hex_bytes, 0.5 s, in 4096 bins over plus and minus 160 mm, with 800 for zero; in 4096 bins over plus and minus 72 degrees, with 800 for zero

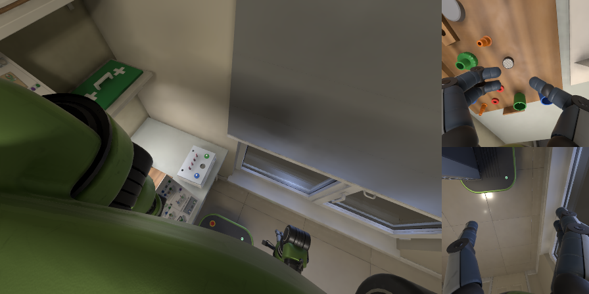R 251 921 -47, 5 99 10, 42 -11 90, 126, tips 0 -75 146, 12 74 147, -12 74 147. L -538 933 109, -4 100 1, 61 3 -79, 42, tips 0 30 129, 12 -29 131, -12 -29 130. Base. Head 25 62. Camera 1040, 0 88 47, 100 0 0

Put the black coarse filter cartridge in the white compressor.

8047FF7FF8008008000008008008008008008008008008008007FF9667E78067F7AB8800800800800800800800800800800800800800800
